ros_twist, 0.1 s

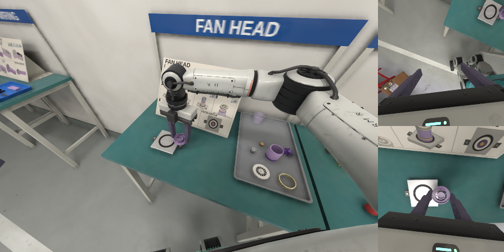R 497 -37 858, -1 -1 -100, -63 -77 1, 59. L 304 356 1085, 0 0 -100, 0 -100 0, 128. Base. Head -10 45. Camera 150 -14 1272, 70 -12 -71, -17 -99 0

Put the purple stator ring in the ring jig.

right_twist: {linear: {x: 0.080, y: 0.174, z: -0.028}, angular: {x: 0.00, y: 0.00, z: 0.00}}
right_gripper: {position: 0.049}
left_twist: {linear: {x: 0.000, y: 0.000, z: 0.000}, angular: {x: 0.00, y: 0.00, z: 0.00}}
left_gripper: {position: 0.128}
cmd_vel: {linear: {x: 0.000, y: 0.000}, angular: {z: 0.00}}
head: {pan: 0.00, tilt: 0.00}
